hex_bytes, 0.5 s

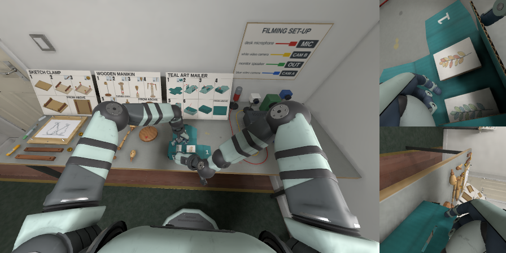R -35 596 291, 0 71 70, -100 -1 2, 61, tips 14 -11 103, 13 90 104, 5 36 63, -8 34 55. L -62 638 379, -43 87 -25, -76 -50 -42, 43, tips 12 -2 98, 12 -78 99, 5 -37 62, -8 -34 56. Base. Camera 665, 0 78 63, 100 0 0

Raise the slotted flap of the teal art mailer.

7D58058FC8047E68094348008008008087ED80380080080080080080080080080080080080062E8107F980E7FF80E804800800800800800800800800800
